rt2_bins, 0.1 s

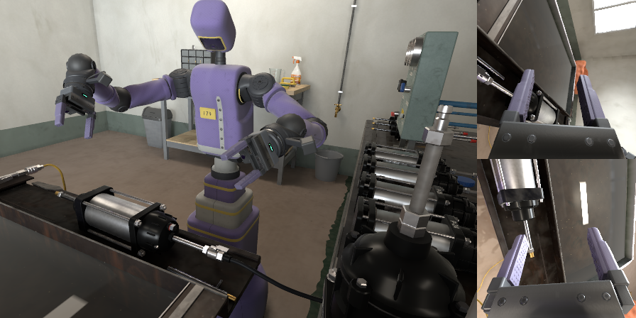R 536 -129 232, 53 40 -74, 82 -3 57, 68. L 542 297 215, 92 -29 -27, 13 -44 89, 49. Camera 967 496 408, -85 -39 -35, -43 90 4

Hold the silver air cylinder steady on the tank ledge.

0 128 129 121 128 128 128 0 128 129 122 128 128 128 71
